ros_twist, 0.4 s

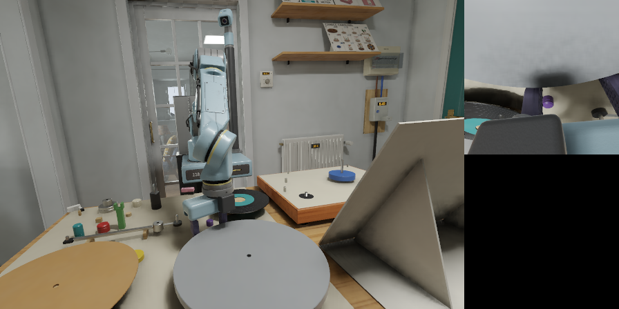R 668 -12 28, 0 0 -100, 37 -93 0, 55. Base. Camera 1112 -64 287, -96 19 -19, 20 98 -5

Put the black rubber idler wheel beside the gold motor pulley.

twist: {linear: {x: 0.002, y: -0.004, z: -0.013}, angular: {x: 0.00, y: 0.00, z: 0.00}}
gripper: {position: 0.055}
cmd_vel: {linear: {x: 0.000, y: 0.000}, angular: {z: 0.000}}
